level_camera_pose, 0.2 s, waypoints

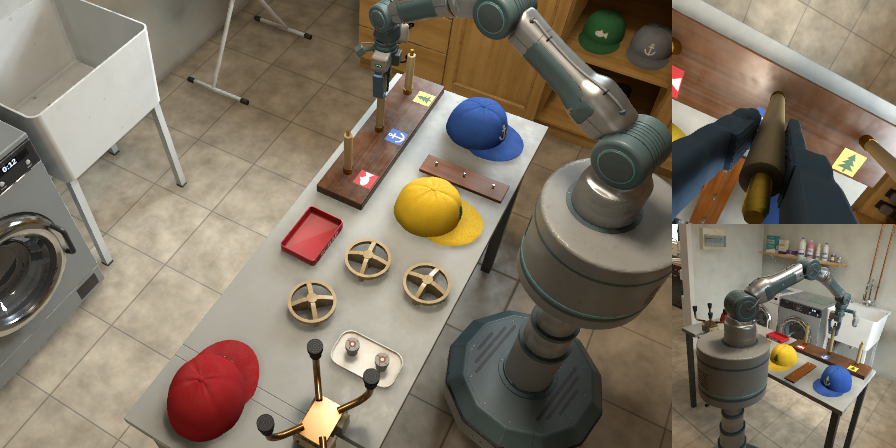R 131 1232 1437, 0 100 -1, 34 1 94, 24. Base. Camera 1422, 0 80 61, 100 0 0
R533808609500600499534501594024 B500500500

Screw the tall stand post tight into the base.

R533808609501600499554500584000
